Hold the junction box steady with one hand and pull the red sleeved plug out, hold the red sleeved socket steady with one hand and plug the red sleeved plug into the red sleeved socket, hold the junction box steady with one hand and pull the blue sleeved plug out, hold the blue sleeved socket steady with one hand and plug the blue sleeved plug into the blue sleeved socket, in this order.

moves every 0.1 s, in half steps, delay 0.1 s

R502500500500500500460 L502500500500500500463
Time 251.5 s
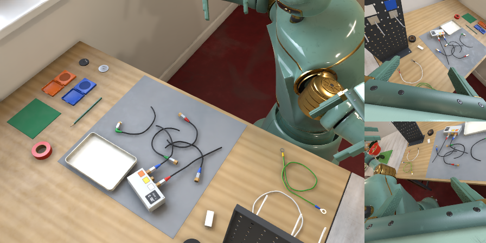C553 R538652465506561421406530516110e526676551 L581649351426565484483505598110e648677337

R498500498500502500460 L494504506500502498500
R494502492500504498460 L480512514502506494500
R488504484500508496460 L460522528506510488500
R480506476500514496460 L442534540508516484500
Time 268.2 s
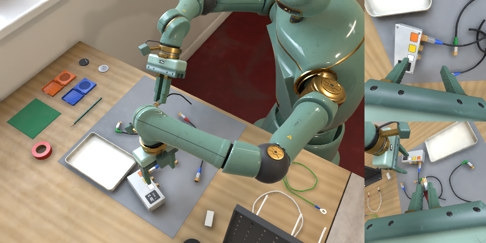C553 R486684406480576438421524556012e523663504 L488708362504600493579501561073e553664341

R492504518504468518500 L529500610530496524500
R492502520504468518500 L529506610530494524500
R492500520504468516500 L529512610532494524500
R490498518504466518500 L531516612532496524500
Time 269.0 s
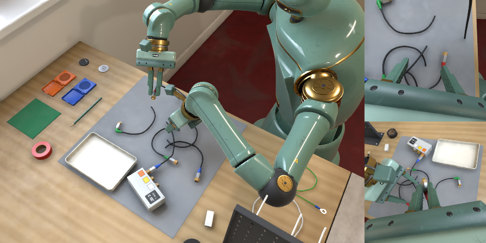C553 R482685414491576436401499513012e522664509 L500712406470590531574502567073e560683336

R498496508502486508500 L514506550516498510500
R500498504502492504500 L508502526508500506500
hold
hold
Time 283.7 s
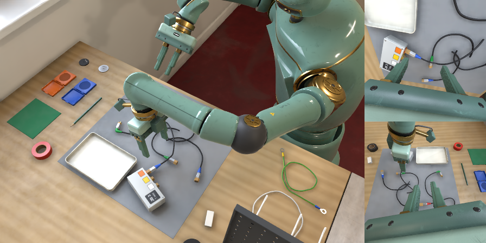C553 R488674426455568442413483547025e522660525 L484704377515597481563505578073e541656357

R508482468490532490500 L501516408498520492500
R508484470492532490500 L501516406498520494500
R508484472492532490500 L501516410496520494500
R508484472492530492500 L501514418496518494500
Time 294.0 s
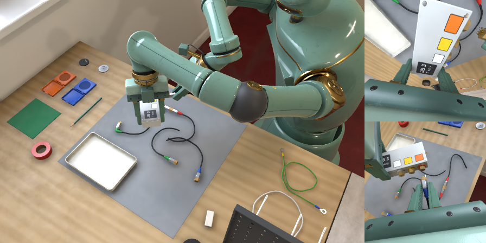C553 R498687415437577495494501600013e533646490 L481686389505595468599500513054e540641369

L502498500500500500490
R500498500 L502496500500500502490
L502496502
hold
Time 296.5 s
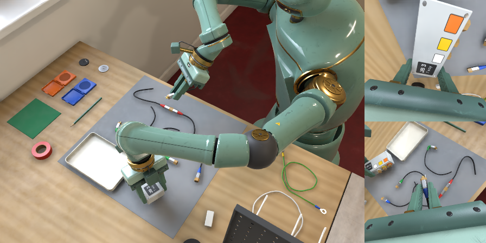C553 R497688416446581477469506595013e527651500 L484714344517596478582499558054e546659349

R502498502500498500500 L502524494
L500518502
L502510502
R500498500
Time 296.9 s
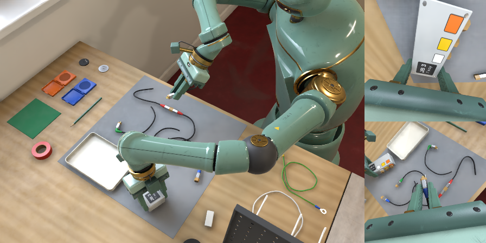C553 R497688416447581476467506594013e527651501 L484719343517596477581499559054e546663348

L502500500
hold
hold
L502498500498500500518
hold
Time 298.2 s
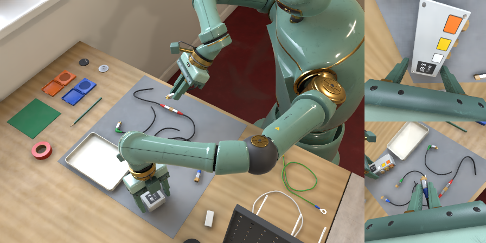C553 R497688416447581476467506594013e527651501 L484718343517596477581500559072e547663348

L502456500
R502498502498500500500 L508456506500506500500
R500498502 L516462510498512500500
R498498502496498500500 L526474516494522498500
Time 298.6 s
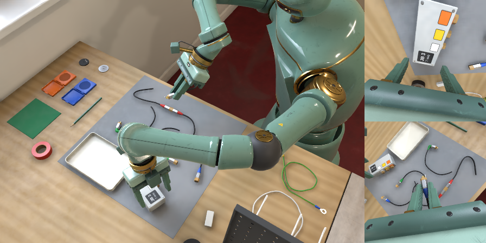C553 R497688416447581476467507594013e527651501 L485710343516596477583500556072e548658348

R498496502496496500500 L536486524492530498500
R498496502494496500500 L542492528492534498500
R500496500494496500500 L544494528494536498500
R498498502494496500500 L544498530494536498500
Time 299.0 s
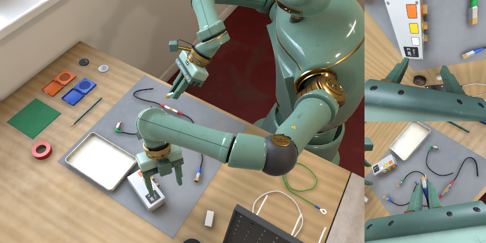C553 R496688416448580472465510593013e526652503 L493707348510594468594502535072e554655343

R496498504494496500500 L544500530492536496500
R498498502494496500500 L544506530492536496500
R498496502496496500500 L546510530492536498500
R498496502496496500500 L546514530492536498500
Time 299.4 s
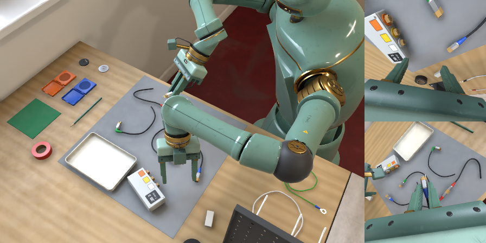C553 R495688417449579467462514591013e524655506 L502708355501592461600502508072e561654338

R498498502494496500500 L544516530492536496500
R496498502494496500500 L540516528492534496500
R498498502496496500500 L538514526494532498500
R500496502496498502500 L530512520496524498500
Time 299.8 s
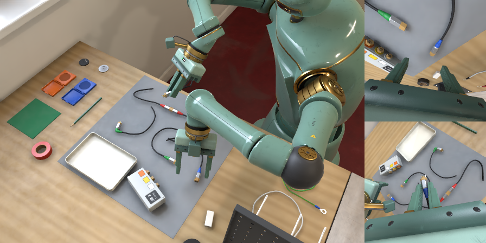C553 R494688417450578462459518590013e523656509 L512712361491589456598501480072e566655334

L520506514498514498500
R500500500498498500500 L510502506
R500500500 L504500502500502500500
R502498502500500500500
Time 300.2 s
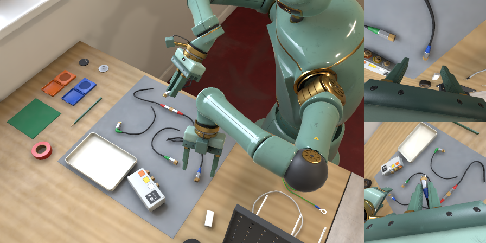C553 R494688417450577460458519589013e523657510 L515713363487589455596500471072e569655333

R502498502
hold
hold
hold
L502504500500500500460
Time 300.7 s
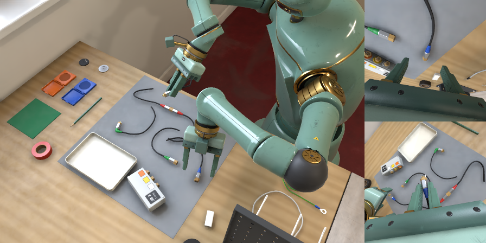C553 R494688417450577460458519589013e523657510 L515713363487589456596500471072e569655333

L502510500500500500460
L500518502498500500471
L500524502
L502526502
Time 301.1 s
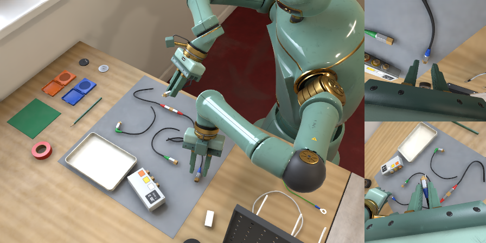C553 R494688417450577460458519589013e523657510 L515716363487588455596499471029e568656333

L502524500
L502516500
L502508500
L502504500
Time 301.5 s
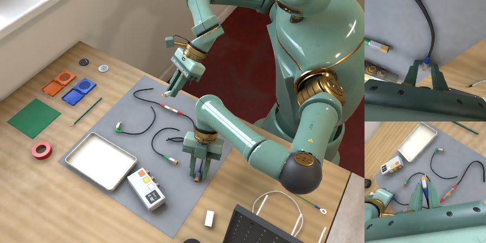C553 R494688417450577460458519589013e523657510 L515721363487588455596499471029e567659333

hold
hold
L500498500500500500471
hold
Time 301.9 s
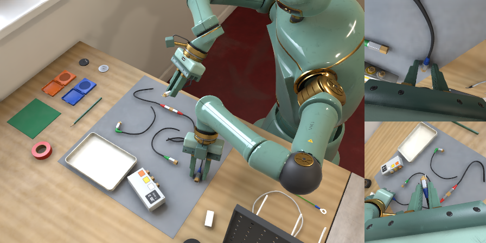C553 R494688417450577460458519589013e523657510 L515722363487588455596499471026e567659333

hold
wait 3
L502488500
L502474502
R502498500498500498500 L498464504504494500500
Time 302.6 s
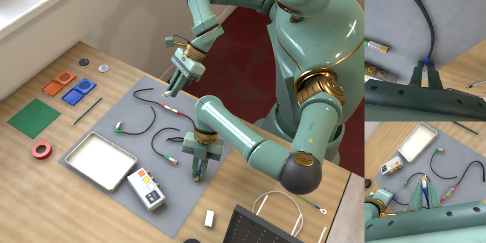C553 R494688417450577460458519589013e523657510 L515721363487588455596499471013e567658333

R500498502496498496500 L494460508508486498500
R498498504494496496500 L490464512512478496500
R498496504492496496500 L486472516514472494500
R498496504492494494500 L486476518516468494500
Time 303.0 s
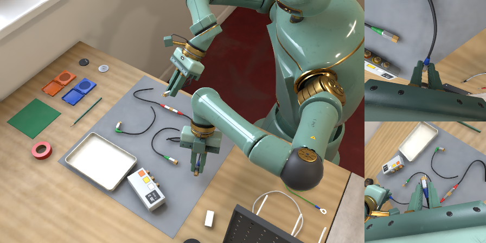C553 R494688418452577457457522588013e522659512 L514713365493591459598499480013e566655334

R498498504492494492500 L484478520516466496500
R498498504492496492500 L484480520516466496500
R500498506492496494500 L484480520518468494500
R500496506490494494500 L484478518518468494500
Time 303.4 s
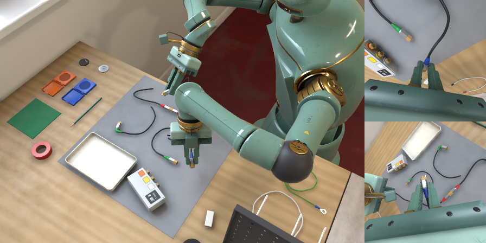C553 R493687419458576451456530585013e521663515 L510708369506595470600496505013e561654338

R498496504490494492500 L484478520516466496500
R498496504492494492500 L484478520516466496500
R498496504492494494500 L482478520518468494500
R500498506490496494500 L482476520518466494500
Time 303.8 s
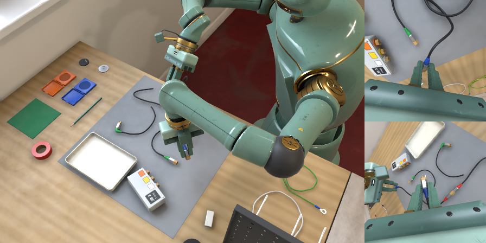C553 R493687419464575444454538580013e521667518 L506703374516598485595489529013e557654341

R500498506490496492500 L482476522516466496500
R498496504492494492500 L482478522516466496500
R498496504492494494500 L482478520518468494500
R500498504492494494500 L480476520518468494500
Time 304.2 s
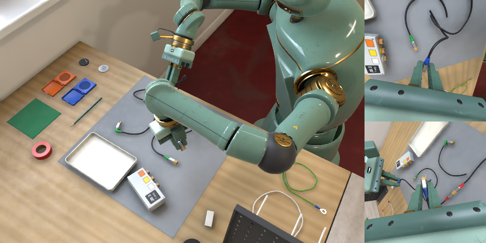C553 R492686421470573438453546576013e520671521 L502699378522597503584479551013e553654344

R500496506490494492500 L480476522518466496500
R498496506490494492500 L480476522516466496500
R498496504492496494500 L480476522516466494500
R500496504492496494500 L482478522518468494500
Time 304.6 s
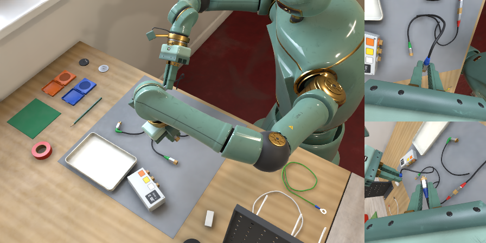C553 R492686422477569432453553570013e520675524 L497693383523595522567468567013e551656346

R500496506490494492500 L484482522520468494500
R500496508490494492500 L484488524520468492500
R500498508492494492500 L486492526520468492500
R500496508492494494500 L486492526520468492500
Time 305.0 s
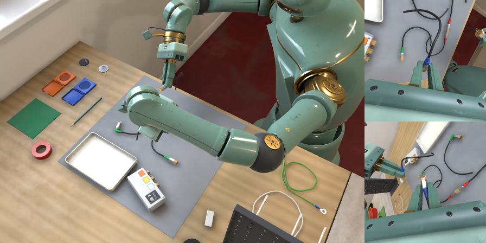C553 R491686423484566426453561564013e520679526 L493690388521589541547454576013e549659346

R502496506490496494500 L486492524520468492500
R502498506490496492500 L486494526520468492500
R502498508492494492500 L484492526520468492500
R502496508490494492500 L484492524520468490500
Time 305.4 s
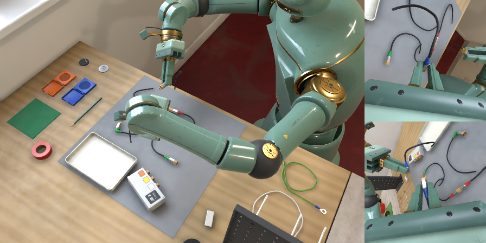C553 R491685424490561422454567558013e521682528 L490689393515581557524441577013e549665345

R500496508490494492500 L484492524520470490500
R500498508492494492500 L484492524520470492500
R500496508492494494500 L484490524520468492500
R502496508490494494500 L484490524520468492500
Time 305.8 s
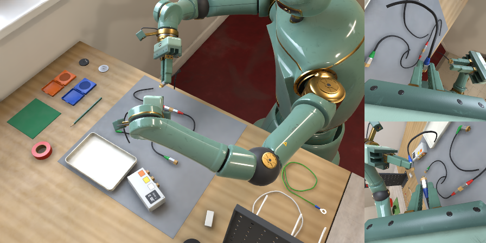C553 R491685426497556417456574551013e521686529 L486687399506570571502429570013e549671344

R502496508490496492500 L484492524520468492500
R500496508490496492500 L482492522520468492500
R502496506490494492500 L482490520520468492500
R502496508490494494500 L482490520520468490500
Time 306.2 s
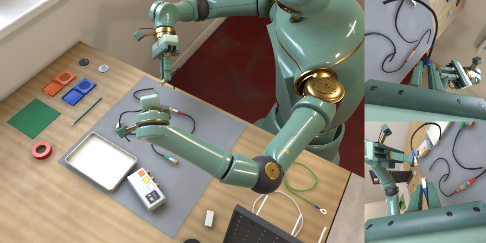C553 R491684428503550413459580544013e522690530 L482686404491559580481420557013e552677341

R500496508492494494500 L484490520520468490500e514532492
R498496506492494492500 L484492520520470492500e514530492
R498496502492494492500 L484494518518472494500
R494498492494496496500 L488494514514478494500
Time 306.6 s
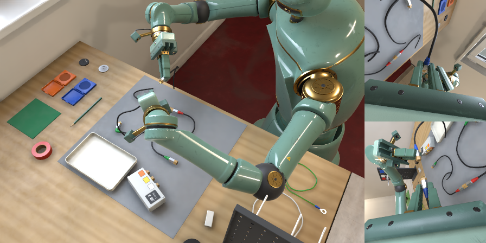C553 R491684429510543410461585537013e523693530 L478684408476548584463415538013e555683340

R488498482496498498500 L494494508508486496500
R482500472
R480500468
R482500476 L502498500502500500500
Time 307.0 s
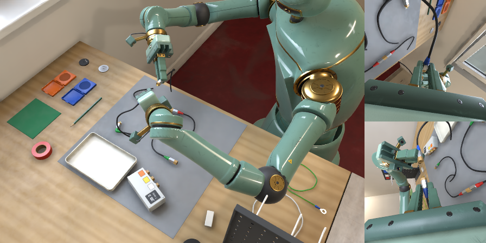C553 R488684427513540409463587533013e522692526 L476683410468544584457414528013e556685339

R488498484
hold
R500498498
hold
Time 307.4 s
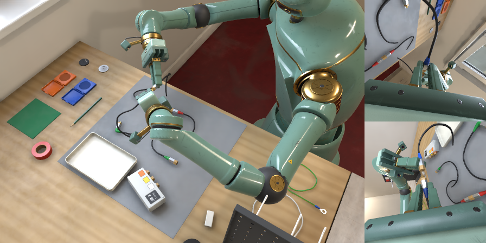C553 R485684422513540409463587533013e522690521 L476683410468543584457414527013e556685339

hold
R500500498
R498500496
R498498494498500498500
R498498494
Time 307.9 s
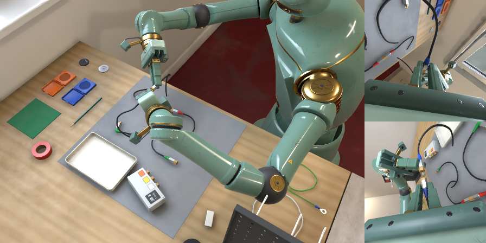C553 R484684421513540409463587533013e522690520 L476683410468543584457414527013e556685339

R496500494
R496500494
R498498494500502500500
R498498494
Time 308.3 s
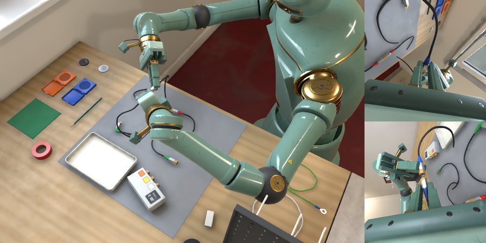C553 R483684420513539409463587532013e522690519 L476683410468543584457414527013e556685339

R498498494
R498498494
hold
hold
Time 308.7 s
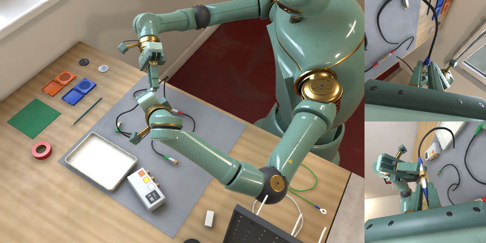C553 R482684419512539409464587533013e522689517 L476683410467543584457414527013e556685339

hold
R498500496
R498500494
R496500490498500502500
R496500490 L504498506
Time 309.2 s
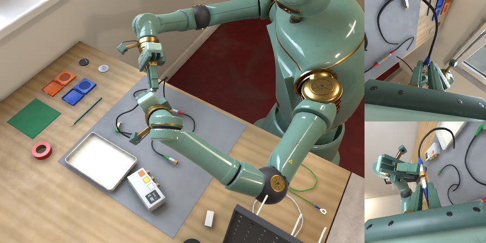C553 R482684418513539409464587533013e521689517 L476683410467543584457414527013e556685338

R496500488
R494500486
R494500484
R494500484
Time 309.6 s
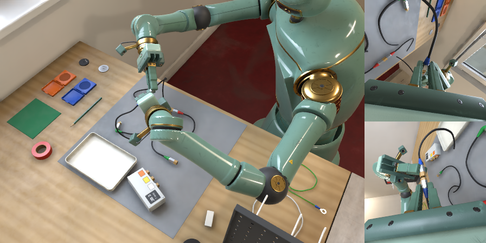C553 R481684417513539409463587532013e522688515 L475683409466543583457414527013e557685338

R496500486498502502500
hold
R498500492
R498500492
